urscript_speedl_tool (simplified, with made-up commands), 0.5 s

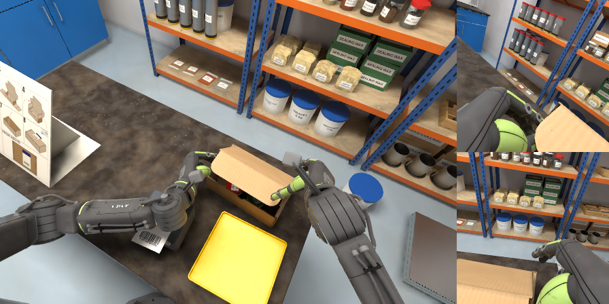R 185 506 293, -32 88 35, 69 -4 72, 96, tips 15 -11 123, 23 104 124, 6 105 125, -10 40 66, -21 39 60. L 12 604 398, 74 50 45, 49 7 -87, 0, tips 18 -41 124, 28 -59 128, 6 -54 125, -10 -43 56, -22 -42 51. Base. Camera 702, 6 81 59, 100 -7 0

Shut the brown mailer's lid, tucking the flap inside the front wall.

right: speedl(in_tool([0.104, 0.002, 0.046, 0.55, -0.58, -0.53]), a=5)
right: rq_move(0)
right: set_thumb([0.000, 0.000, 0.000])
right: set_index([0.000, 0.000, 0.000])
right: set_middle([0.000, 0.000, 0.000])
right: set_ring([0.000, 0.000, 0.000])
right: set_little([0.000, 0.000, 0.000])
left: speedl(in_tool([0.000, 0.000, 0.000, 0.00, 0.00, 0.00]), a=5)
left: rq_move(255)
left: set_thumb([0.000, 0.000, 0.000])
left: set_index([-0.002, 0.002, -0.002])
left: set_middle([0.000, -0.002, 0.002])
left: set_ring([0.000, 0.000, 0.000])
left: set_little([0.000, 0.000, 0.000])
set_base([0.000, 0.000, 0.000])
